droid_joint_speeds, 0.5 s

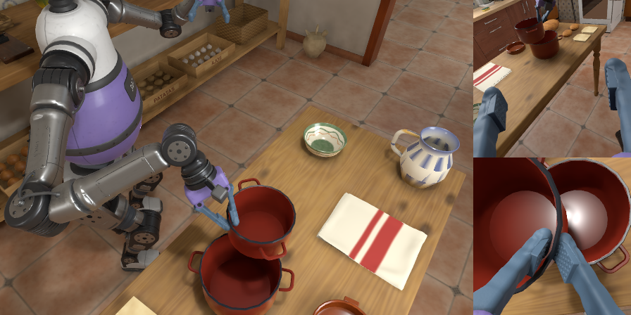R joints -5 77 25 106 -123 90 84, 444 -619 233, 41 -34 -84, -90 -28 -33, 3. L joints 53 28 -25 105 -68 75 -32, 454 60 377, -10 -97 -21, -99 9 5, 100. Torso joints 224. Camera 412 -1015 868, 8 67 -73, 99 -12 0

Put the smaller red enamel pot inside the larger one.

[-0.22, -0.36, 0.54, -0.06, -0.21, 0.14, -0.45, 1.00, 0.00, 0.00, 0.00, 0.00, 0.00, 0.00, 0.00, 0.00, 0.000]
